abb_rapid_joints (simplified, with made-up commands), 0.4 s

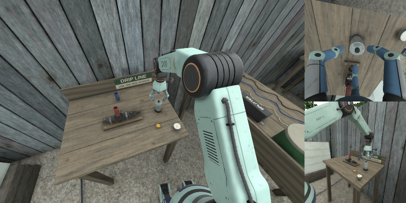R joints -10 36 77 -1 59 -162, 567 103 144, 0 1 -100, -99 14 0, 67, tips 0 -41 146, 36 21 147, -36 21 146. Torso joints 273. Base. Camera 50 202 700, 65 -7 -76, -10 -99 0
MoveAbsJ [-9.9,36.0,77.3,-1.0,58.8,-161.8], v10, fine, tool0;
g_MoveTo 66.7;
Set_thumb [0.0,-41.2,146.5];
Set_index [35.8,20.6,146.7];
Set_middle [-36.0,20.8,146.4];
Set_torso [272.9];
Set_base [0.0,0.0,0.0];

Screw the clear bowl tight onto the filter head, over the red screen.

MoveAbsJ [-9.8,36.1,77.5,-1.2,58.2,-162.1], v10, fine, tool0;
Set_thumb [0.0,-41.3,146.5];
Set_index [36.1,20.4,146.6];
Set_middle [-36.1,20.8,146.4];
Set_base [0.0,0.1,0.0];
